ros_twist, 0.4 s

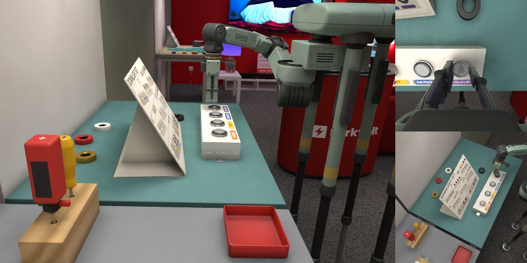R 513 -130 108, 0 -1 -100, 1 -100 1, 34. Base. Camera 570 1136 413, 0 -94 -34, -100 0 3

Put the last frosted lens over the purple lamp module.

twist: {linear: {x: -0.011, y: 0.004, z: -0.006}, angular: {x: 0.00, y: 0.00, z: 0.00}}
gripper: {position: 0.029}
cmd_vel: {linear: {x: 0.000, y: 0.000}, angular: {z: 0.000}}
